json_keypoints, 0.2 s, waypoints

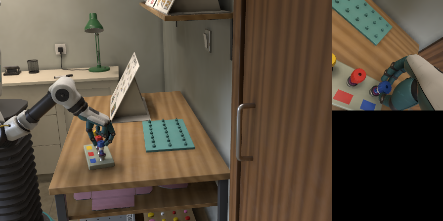R 592 -405 88, 0 1 -100, 99 17 0, 22, tips 14 29 124, 24 65 125, 6 66 126, -10 43 56, -22 42 50. Base. Camera 801 -1655 594, 2 95 -30, 100 -3 -3
{"arm": {"points": [592.4, -406.0, 208.4, 571.8, -408.8, 88.4, 612.8, -401.7, 88.4], "thumb": [13.8, 28.6, 124.5], "index": [24.0, 64.6, 125.5], "middle": [6.1, 65.8, 125.8], "ring": [-10.3, 43.0, 56.2], "little": [-22.0, 41.7, 50.5]}, "base": [0.0, 0.0, 0.000]}

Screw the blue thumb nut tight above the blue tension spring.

{"arm": {"points": [585.4, -422.5, 210.0, 562.1, -425.8, 90.0, 608.5, -417.9, 90.0], "thumb": [13.4, 24.6, 124.5], "index": [24.1, 68.2, 125.5], "middle": [6.1, 69.8, 125.8], "ring": [-10.7, 42.4, 56.0], "little": [-21.4, 41.0, 50.8]}}
